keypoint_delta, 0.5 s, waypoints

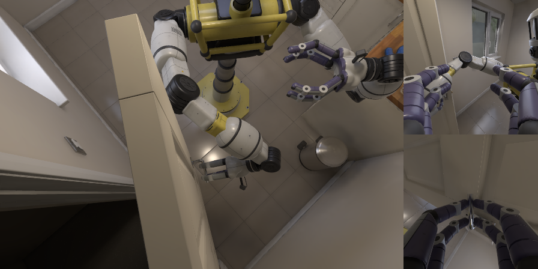R 10 1212 107, -82 56 -9, -53 -82 -23, 10, tips 29 -17 233, 29 18 234, -29 17 234, -29 -18 234. L 328 795 429, -100 7 1, 1 4 100, 119, tips 29 73 235, 29 -72 235, -29 -72 235, -29 72 235. Camera 2232, -1 97 24, 100 1 0

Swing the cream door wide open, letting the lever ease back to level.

R546496503495493501505509509t500514494i500474489m500477490r500521491 L500500500500500504500500495t500500500i500499500m500499500r500501500
